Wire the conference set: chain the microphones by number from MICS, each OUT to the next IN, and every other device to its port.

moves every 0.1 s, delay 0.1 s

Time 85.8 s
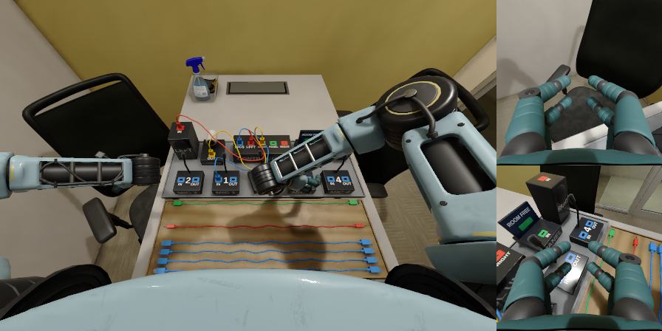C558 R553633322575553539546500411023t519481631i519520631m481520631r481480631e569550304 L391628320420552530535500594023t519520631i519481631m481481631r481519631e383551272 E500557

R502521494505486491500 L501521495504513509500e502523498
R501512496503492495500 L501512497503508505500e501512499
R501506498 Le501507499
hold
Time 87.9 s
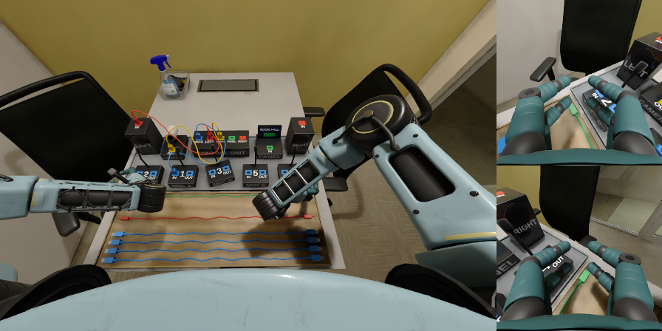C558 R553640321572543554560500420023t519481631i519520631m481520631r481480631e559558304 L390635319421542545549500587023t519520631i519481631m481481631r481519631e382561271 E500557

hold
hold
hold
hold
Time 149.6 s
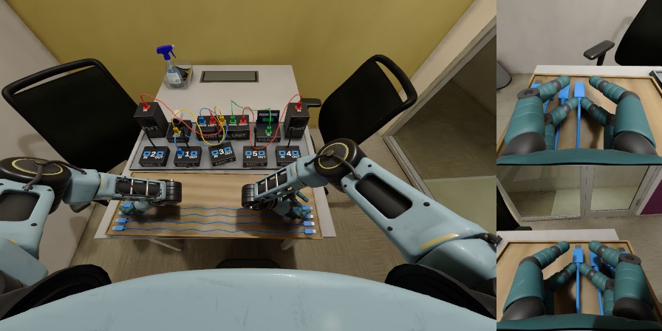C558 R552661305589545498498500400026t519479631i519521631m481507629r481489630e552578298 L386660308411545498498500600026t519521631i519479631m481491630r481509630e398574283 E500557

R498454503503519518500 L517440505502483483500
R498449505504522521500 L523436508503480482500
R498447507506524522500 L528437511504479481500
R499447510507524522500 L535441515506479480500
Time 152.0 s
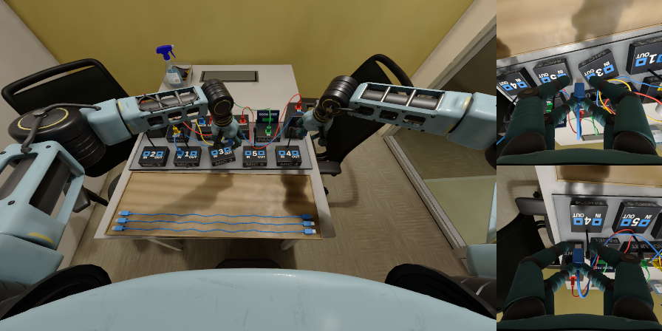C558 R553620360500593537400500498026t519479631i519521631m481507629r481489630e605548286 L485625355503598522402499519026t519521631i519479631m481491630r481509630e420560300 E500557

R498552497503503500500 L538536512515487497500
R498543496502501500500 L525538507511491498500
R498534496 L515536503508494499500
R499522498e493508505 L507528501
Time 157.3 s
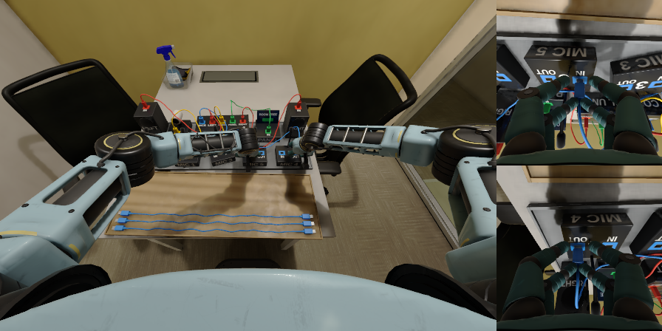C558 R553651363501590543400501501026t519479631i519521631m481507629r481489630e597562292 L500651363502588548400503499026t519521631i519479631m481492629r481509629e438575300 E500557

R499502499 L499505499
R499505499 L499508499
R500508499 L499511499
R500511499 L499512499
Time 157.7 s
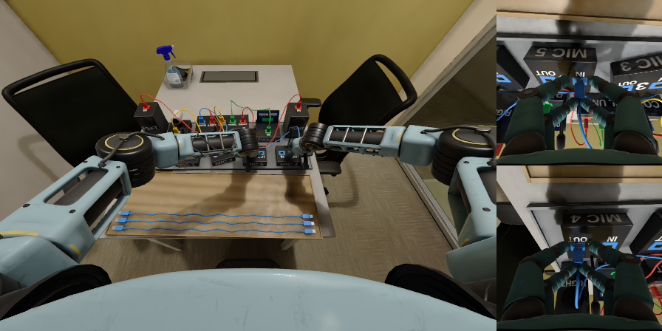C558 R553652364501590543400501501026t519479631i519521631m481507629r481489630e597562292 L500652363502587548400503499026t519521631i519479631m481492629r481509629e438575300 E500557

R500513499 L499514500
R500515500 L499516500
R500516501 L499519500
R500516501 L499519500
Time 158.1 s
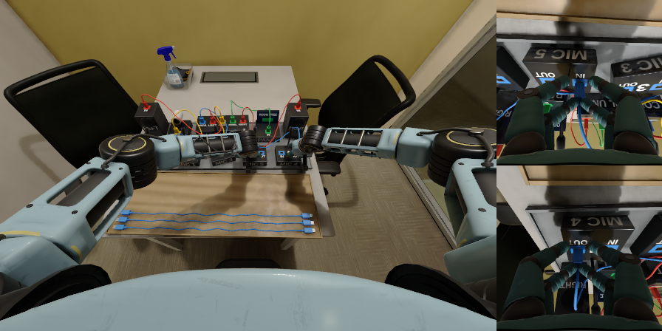C557 R553654365501590544400501501026t519479631i519521631m481507628r481489630e596564294 L500654365502587550400503499026t519521631i519479631m481492629r481509629e439576301 E500557

R500516500 L499518499
R500515500 L499517499
R500511500 L499512499
R501506500 L499508499
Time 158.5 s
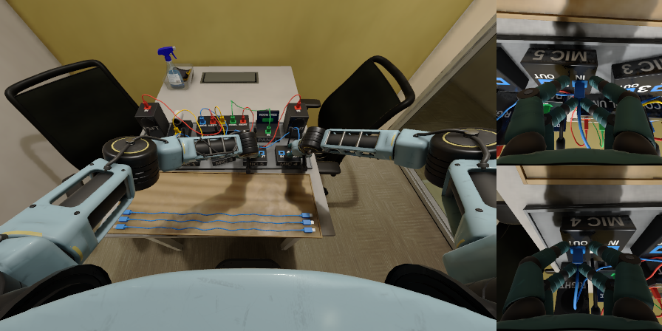C557 R553654366501589546400501501026t519479631i519521631m481506628r481489629e596564295 L501654366503586551400503500026t519521631i519479631m481491629r481509628e440577301 E500557

R501501500 L499503500
R501497500 L499499499
R501496500 L499498499
hold
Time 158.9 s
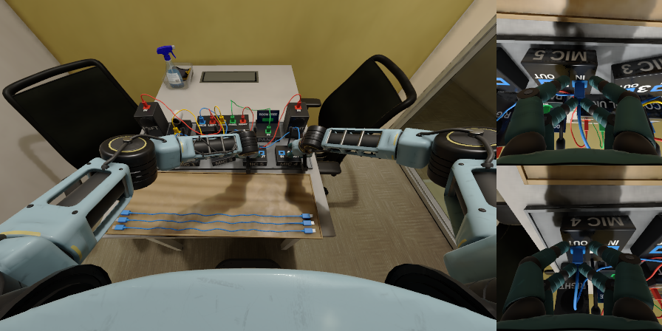C557 R553653364501590544400501501026t519479631i519521631m481506628r481489629e596563292 L500654364502587549400503500026t519521631i519479631m481491629r481509628e439576300 E500557

hold
hold
R499498498
hold
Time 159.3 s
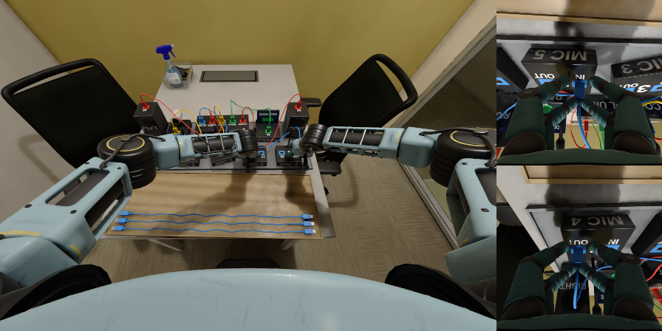C558 R553653363501590543400500501026t519479631i519521631m481506628r481489630e597563291 L500653363502588548400503499026t519521631i519479631m481491629r481509629e438576299 E500557

R499496498t500502500i500499500m500516503r500490501 L499496499t500498500i500501500m500487502r500513502
R499491498m500519503r500489501e500494501 L499490499499500500500m500484502r500515502
R499483499t500501500m500521504r500487502e502488501 L499479499498501500500m500483502r500516503
R499475499499499500500m500508502r500495501e504486500 L498467499496503500500m500494501r500506501e491481506
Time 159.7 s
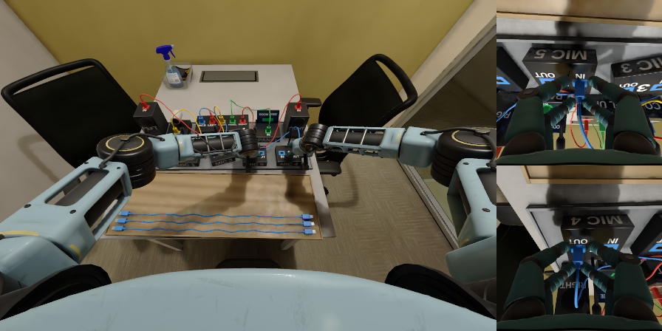C558 R553652363501590543400500501024t519480631i519520631m481514630r481484630e597562291 L500652363502588548400503499024t519520631i519480631m481484630r481516630e438575299 E500557

R500465499497497500500m500499500r500500501e507482498 L494457497493507500500m500501500r500499500e484475507
R501455499494494499500r500502500 L488450495490510501500e479472506
R501448498491490499500 L478450490486514502500r500497500e472472503
R501445497487486498500 L468456484483517502500e467475500
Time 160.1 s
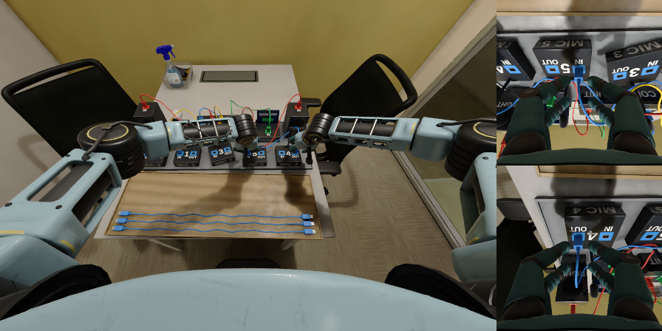C558 R553642363500591541400501498023t519480631i519520631m481521631r481479632e599556290 L499640362504591542400503505023t519519631i519480631m481479631r481521631e433568301 E500557

R501447492483483497500m500499500 L458466478481519503500m500501500
R501452486480480496500 L449477473480519504500
R500461477478478496500 L443486470480520506500
R499470469478477494500 L440491468480520507500
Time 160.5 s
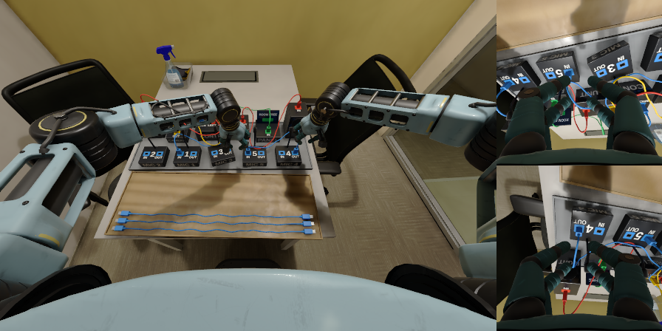C558 R554625361497597525402502481023t519480631i519520631m481520631r481480631e601548290 L487629356507597522403502524023t519519631i519480631m481480631r481520631e421561300 E500557

R499481461478477493500 L438494467480520508500
R498489455478477491500 L438496466481520509500
R498496451479477489500 L438497466481520510500e474491487
R497501449479477488500 L438497466481520512500
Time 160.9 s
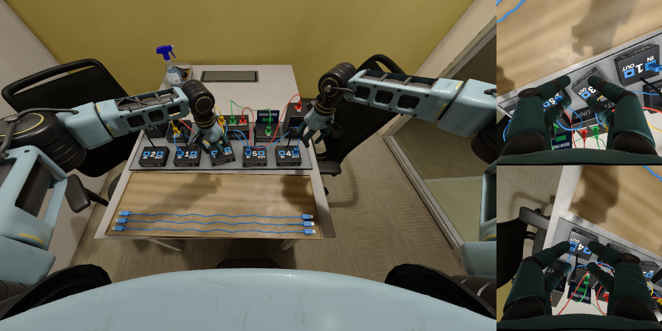C558 R554617349501600501410501456023t519480631i519520631m481520631r481480631e600545290 L467626345502600500410501545023t519519631i519480631m481480631r481520631e409559295 E500557

R498504450480477486500 L438497466482520513500
R497507450481477485500 L438497466482521514500
R496510450482477484500 L438497466483521515500
R496513451483477483500e479501513 L438498466484521516500
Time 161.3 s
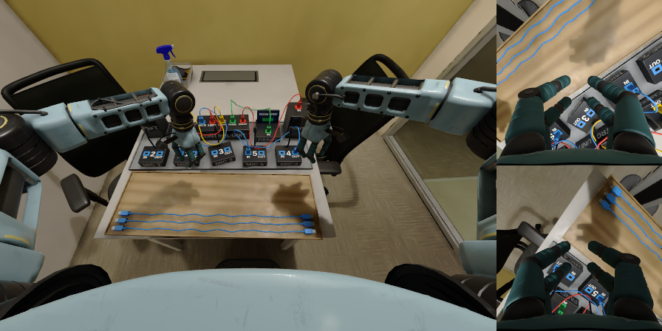C558 R554618333518597482424501434023t519480631i519520631m481520631r481480631e597544292 L447625334486598482423501564023t519519631i519480631m481480631r481520631e401556291 E500557

R495517452485477482500 L439500466485521517500
R495520453486477481500 L439502465486521518500
R494525456487477480500 L440504465487521519500
R495529459489477480500 L440507465488521519500e483497483
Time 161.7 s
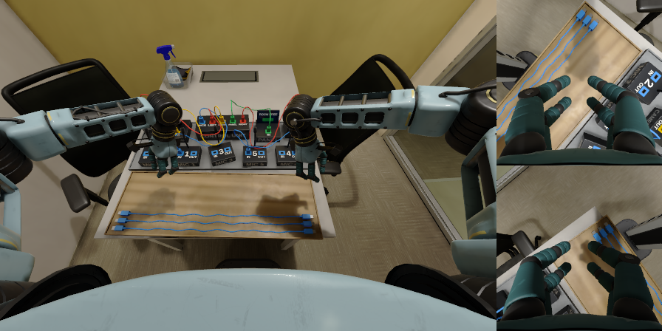C558 R553623317542587473444501417023t519480631i519520631m481520631r481480631e590545296 L427625324464589473440500580023t519519631i519480631m481480631r481520631e394555286 E500557

R494534462490477479500 L442512465489522520500
R494538466492477479500 L443519465490522521500
R494541471493478478500 L447526466491522522500
R493543476495478479500 L452535468493522522500
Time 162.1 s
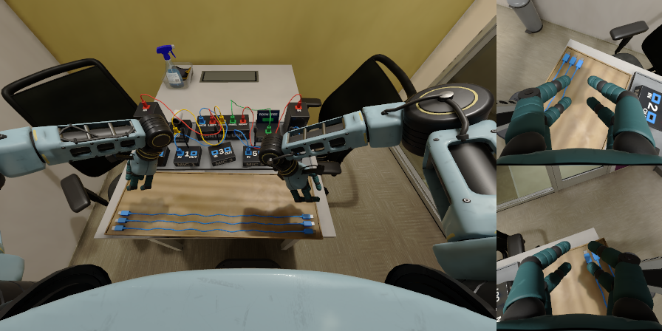C558 R551633305568570478468501405023t519480631i519520631m481520631r481480631e577552302 L407628313440576474461500592023t519519631i519480631m481480631r481520631e389555279 E500557

R493542482497479480500 L460542472494521522500
R494538486498481483500 L469547476496521521500
R496532490499485486500 L479547482497519519500
R497525493499489490500 L487542487498517516500
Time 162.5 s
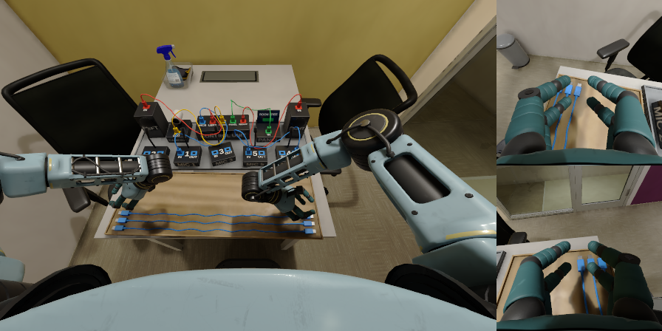C558 R550646299586551493492501400023t519480631i519520631m481520631r481480631e559566302 L392640304419557486483500599023t519519631i519480631m481480631r481520631e388560278 E500557

R499517496500492494500 L493533491499513511500
R501511498 L496523495500508507500
R502506499 L498514497
R503503499 L499507498
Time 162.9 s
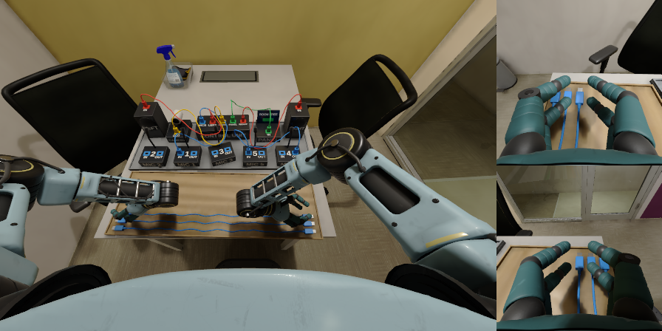C558 R549653298591542502502500400023t519480631i519520631m481520631r481480631e551573300 L388652301410544498499501600023t519519631i519480631m481480631r481520631e394569281 E500557

R502501499500500500500 L499503499
R502501499
L500500499
hold
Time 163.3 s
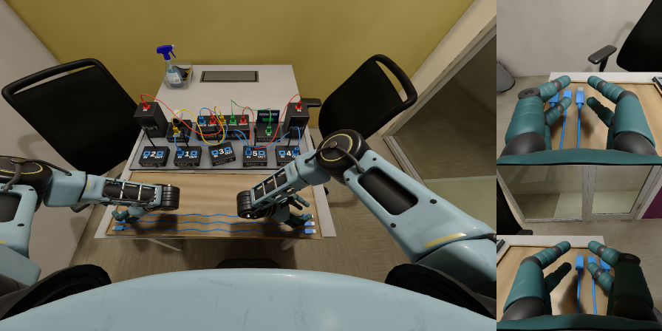C558 R549654298591542503503500400023t519480631i519520631m481520631r481480631e551574299 L387654301410543500500501600023t519519631i519480631m481480631r481520631e394570282 E500557

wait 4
R502500500 L502499500
hold
hold
R502500499 L502499499
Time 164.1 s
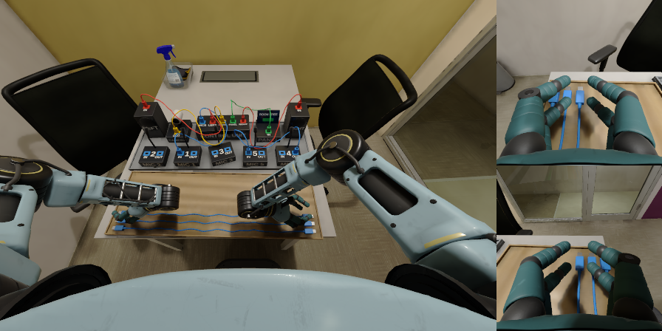C558 R550654298591542503503500400023t519480631i519520631m481520631r481480631e551574299 L388654301410543500500501600023t519519631i519480631m481480631r481520631e395570282 E500557

hold
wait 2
R501505499t500505500i500495500m500495500r500506500 L500504499500501501500t500496500i500505500m500505500r500495500
R501511499500501500500 L500510499500503501500
R501517499500502500500t500505500i500495500m500495500r500506500 L500516499501504501500t500496500m500505500r500495500
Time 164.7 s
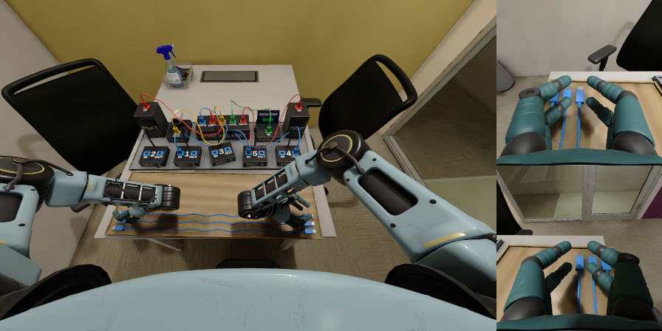C558 R550655298591542503503500400019t519483631i519518631m481518631r481482631e551574299 L388655301409542500500501600019t519517631i519482631m481482631r481518631e395571282 E500557

R501519499t500501499i500498499m500498499r500502499 L500519499m500502500r500498500
R501518499t500512495i500482492m500482492r500519492 L499518500t500489496i500517493m500518493r500482493
R502514499t500502500i500497500m500498500r500502500 L499514499500502500500t500498500i500503500m500502500r500498500e504512497
R503510499t500511495i500482492m500482492r500519491 L498510499500501500500t500486493i500522489m500522488r500477488
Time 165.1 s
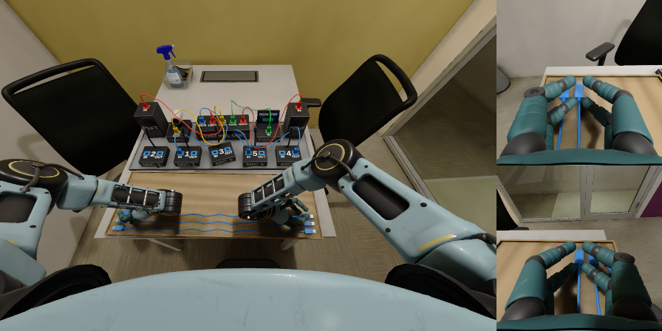C558 R550661298591542501501500400001t519491629i519508628m481508628r481493629e549579297 L387661301409542503504500600002t519510629i519492629m481492629r481508629e397574282 E500557

R504507499500500501500t500496502i500505503m500504502r500496502 L497507499t500503502i500495503m500495502r500505502
R505504499t500496502i500507503m500505502r500494502 L496504499i500493503
R506503499i500507503m500508503r500491503 L496501499m500491504r500509504
R506502500m500506503r500490504 Lm500493503r500508503
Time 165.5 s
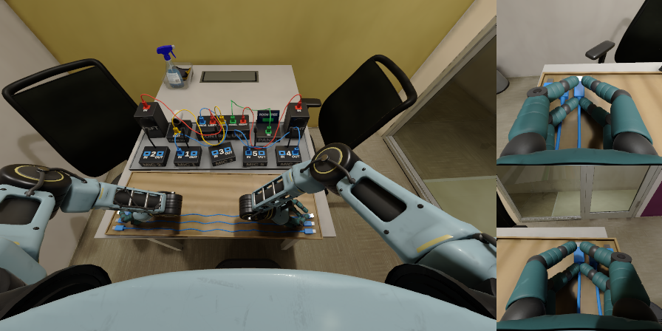C558 R551663298591542501501500400005t519489630i519510630m481509629r481493629e549580297 L386664301409542504504500600004t519511630i519490630m481490630r481509630e398577282 E500557

R505501500m500503502r500491504 L498499500m500497502
Rm500501501r500497502 Lr500501500
Rr500499500 L500499499
Lr500498499
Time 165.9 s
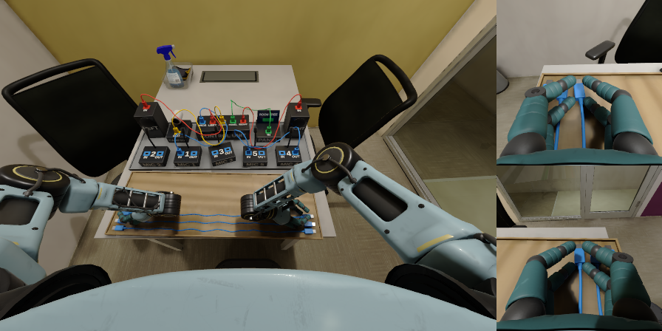C558 R552664298590543501501500400007t519488631i519512631m481512631r481486632e550580297 L385664301409542504504500600008t519512631i519488631m481486632r481514631e397577281 E500557

Rr500501499 Lm500500499
Rt500503499i500495498m500494498r500508497 Lt500497499i500504498m500507497r500494498
Rt500514494i500479490m500478489r500523489 Lt500495498i500508497m500511496r500491497
Rt500518490i500473484m500471483r500529483
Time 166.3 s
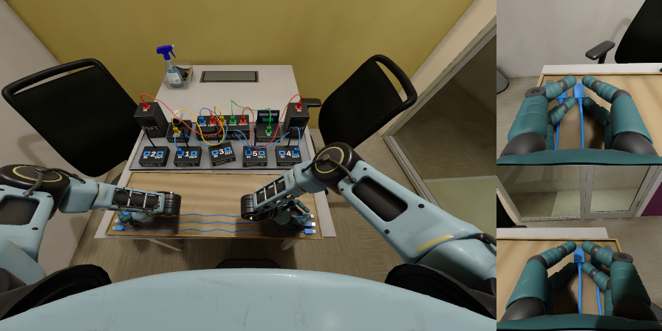C558 R552664298591543501501500400003t519490630i519509630m481510630r481489630e550580297 L385664301409542504504500600005t519510630i519490630m481488631r481512631e397577281 E500557

Rt500515492i500477486m500473484r500527484 Lt500497499i500506498m500508497r500493497
Rt500515492i500477486m500472483r500528483 Lt500497499i500505499m500509497r500492497
Rt500515492i500477485m500471482r500529482 Lt500496499i500505498m500510496r500491496
Rt500516491i500476484m500470481r500530481 Lt500495498i500506497m500511495r500489495
Rt500517491i500475483m500469480r500531480 Lt500503502i500495502m500498501r500500501
Rt500516491i500476484m500471481r500530481 Lm500497501r500501501
Rt500515492i500478485m500472482r500528482
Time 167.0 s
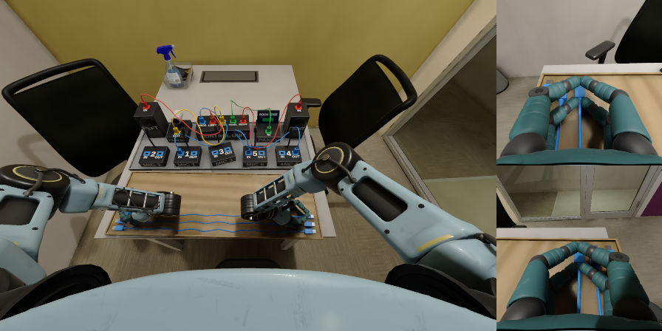C558 R552664298591542501501500400000t519494628i519504628m481508630r481491630e550580297 L385664301409542504504500600000t519507630i519494629m481492630r481510630e397577281 E500557

Rt500514493i500479487m500473484r500527484 Lm500498501r500500501
Rt500513493i500480487m500474484r500526484
Ri500481488m500475485r500525485 Lt500509500i500492501m500509496r500490496
Rt500512494i500481489m500476486r500525486 Lt500511500i500489500m500520489r500483490
Lm500524486
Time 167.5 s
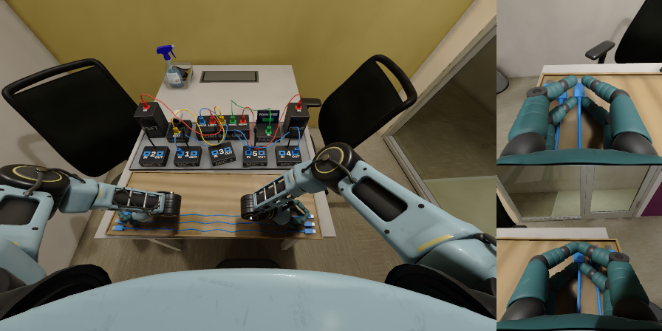C558 R552664298591543501501500400000t519494628i519504628m481508630r481491630e550580297 L386664301409542504504500600007t519512631i519489631m481490631r481510631e397577281 E500557

Lm500524486
Ri500482489r500524486 Lm500524486
Rt500496503i500506503m500502501r500498501 Lm500523486
Rm500503501
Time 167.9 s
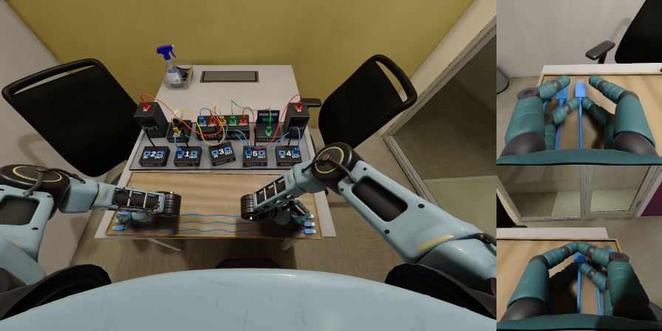C558 R552664298591542501501500400000t519494628i519504628m481508630r481491630e550580297 L385664301409542504504500600025t519521631i519479631m481493629r481511630e397577281 E500557

Rt500497502
Rm500502501r500499501
hold
hold
Ri500501500
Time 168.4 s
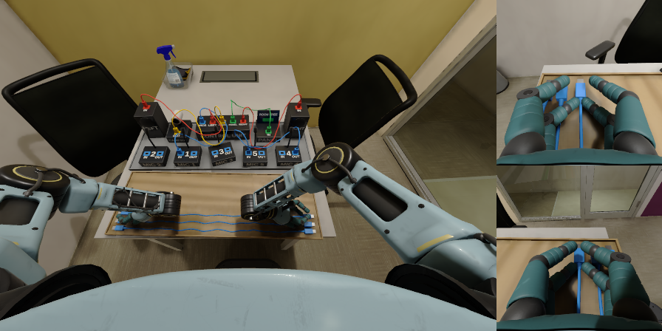C558 R552664298591543501501500400003t519490631i519510631m481511631r481489631e550580297 L385664301409542504504500600026t519521631i519479631m481494629r481511630e397577281 E500557

Rt500496500i500504500m500498500r500503500
Rt500489500i500511500m500482490r500517490
Rm500476487
Rm500476486r500515491
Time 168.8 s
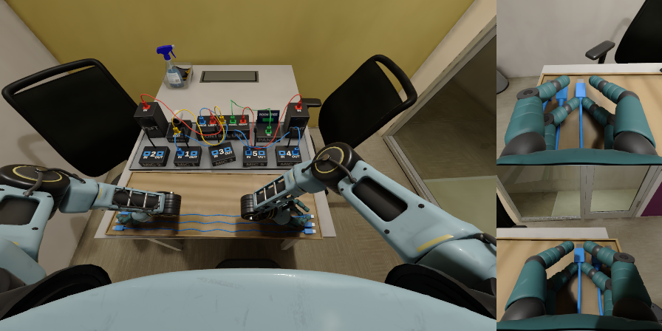C558 R552664298591543501501500400016t519483631i519516631m481509630r481491630e550580297 L385664301409542504504500600026t519521631i519479631m481494629r481511630e397577281 E500557

Rm500476486
Rm500476486
Rm500477486
hold
hold
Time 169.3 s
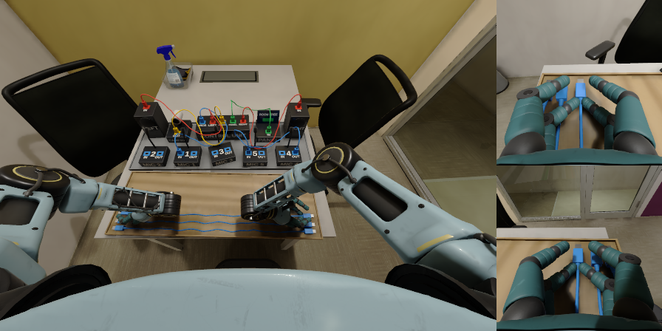C558 R552664298591542501501500400025t519479631i519521631m481506630r481489630e550580297 L385664301409542504504500600026t519521631i519479631m481494629r481511630e397577281 E500557

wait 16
R501495499500502501500 L501493499500498499500
R501488499500504503500 L502485500500496497500
R500478500501507507500 L504472501501492493500
R499470501501510510500 L507461502501488490500
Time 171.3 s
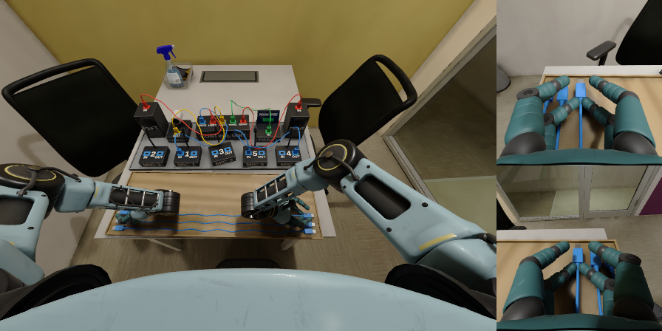C558 R552662298590544499498500400025t519479631i519521631m481506630r481489630e551579297 L386661301410544502502500600026t519521631i519479631m481494629r481511630e396575281 E500557

R498460502502515514500 L511449504502483486500
R497452503503519518500 L515440506503478483500
R496446506504522521500 L520436510504475480500
R496444508506523522500 L524436513505474479500
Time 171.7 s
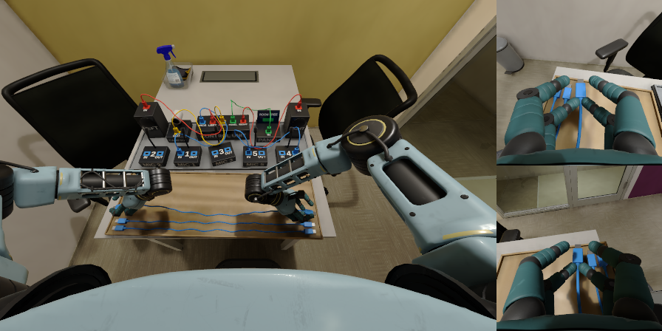C558 R551649298580559486482501402025t519479631i519521631m481506630r481489630e562568302 L389645302420558486482499598026t519521631i519479631m481494629r481511630e388565276 E500557

R496445512507524522500 L529439518507473479500
R496446515508524521500 L533443523509473479500
R496449519510524521500 L539450528510472480500
R496452523511524520500 L543457532512472481500e507485513
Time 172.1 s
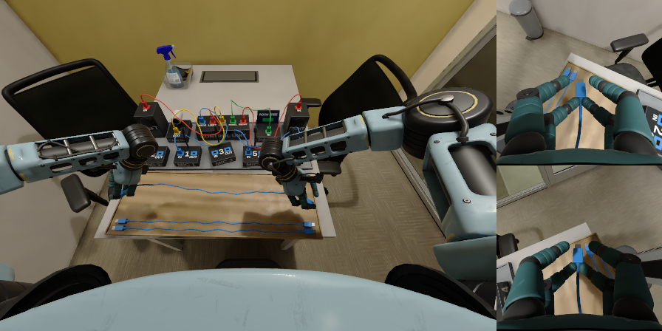C558 R548632302557578473456501410025t519479631i519521631m481506630r481489630e580553301 L399626308443577471453499588026t519521631i519479631m481494629r481511630e383556271 E500557

R497456529513524520500e539475480 L546466537513472482500
R498461534514524519500e534480480 L548474540515473483500
R498466538516524518500e529485481 L550482541516473484500
R498472541517524517500e522489484 L552488542517473485500
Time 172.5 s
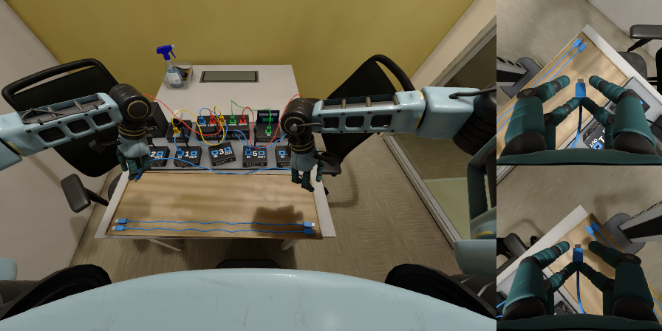C558 R546618312530592474433501425025t519479631i519521631m481506630r481489630e594544295 L414616320469590470428498570026t519521631i519479631m481494629r481511630e385552276 E500557

R499478545518524515500 L554494541518473487500
R499484547519524514500 L555497541519473488500
R498490549520524513500 L557500539520474490500
R497494551521524512500 L558502539521474491500
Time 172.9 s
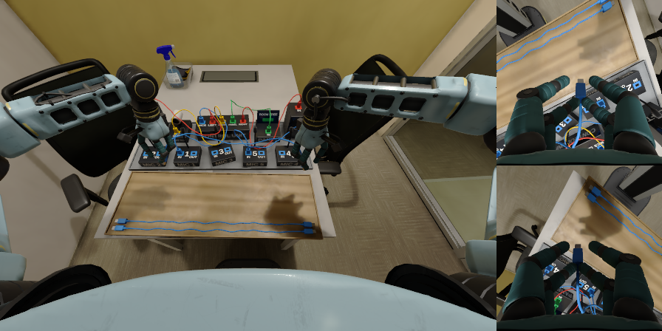C558 R545611327508599488416501446025t519479631i519521631m481506629r481489630e601541289 L432614334490598483411498545026t519521631i519479631m481494629r481511630e391552282 E500557

R495499551522523510500 L558503538521474493500
R493503552523524508500 L558504538522474494500
R490509550523523507500 L558505537522475495500e530504523
R488515548523523506500 L558506538522475497500e535503524
